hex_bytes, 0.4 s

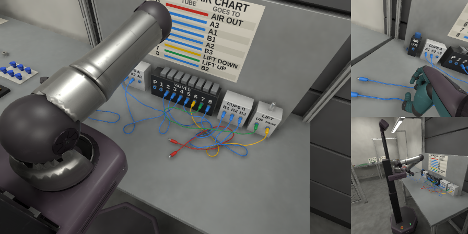R -339 637 589, -34 92 19, 45 -2 89, 14, tips 17 27 106, 17 67 107, 6 43 74, -10 40 66, -21 39 59. Base. Camera 1584, 5 76 65, 100 -7 0

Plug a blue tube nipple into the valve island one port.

B7E6B1AA28E47F0674DA7800800800800800800800800800800800800800800800800800800
